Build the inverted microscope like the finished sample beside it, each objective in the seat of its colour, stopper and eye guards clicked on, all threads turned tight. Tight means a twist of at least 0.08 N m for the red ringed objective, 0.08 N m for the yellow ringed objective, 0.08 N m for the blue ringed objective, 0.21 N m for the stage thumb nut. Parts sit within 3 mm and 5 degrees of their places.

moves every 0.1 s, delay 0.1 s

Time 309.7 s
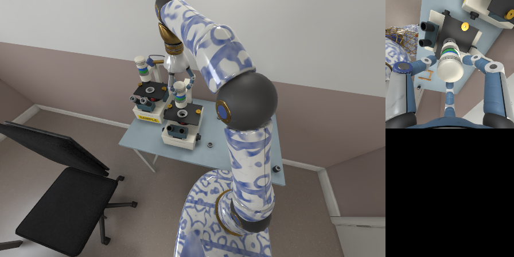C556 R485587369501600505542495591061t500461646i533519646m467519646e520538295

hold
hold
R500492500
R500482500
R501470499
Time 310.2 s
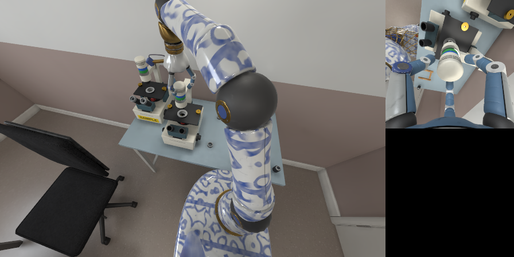C556 R484584369501600505542495591066t500459647i535521646m464521646e519538295

R503461500500501500500
R508468503500504500500
R515482507499507500500
R525500512499512500500
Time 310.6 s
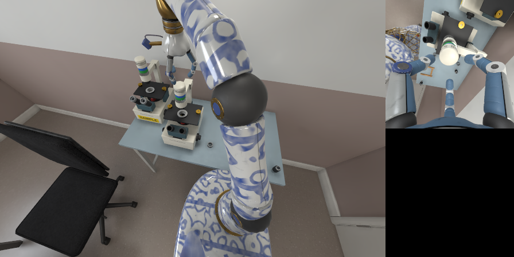C556 R486571370501600505544495590066t500459647i535521646m464521646e518540299

R532517516499516501500t500503500i498499500m502499501
R536527519499518501500t500505500i496497500m504498501
R538530520500518500500t500506500m504498500
R539532520500519500500t500505500i496498500m505497500
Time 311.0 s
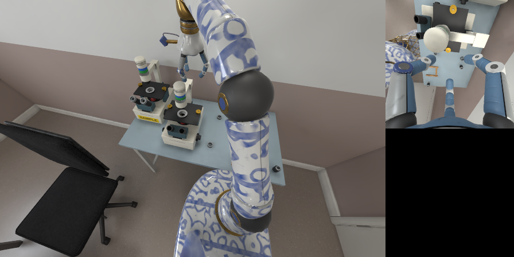C556 R499577376501600503563497578062t500462647i534520647m466520647e523540301

R539532520500519501500t500502500i499499500m502499500e507502506
R539533521500519501500t500508497i490495497m510494497e506504509
R539532520500519500500t500501500i498499500m502499500
R539532520499519500500t500506498i493496498m507496498
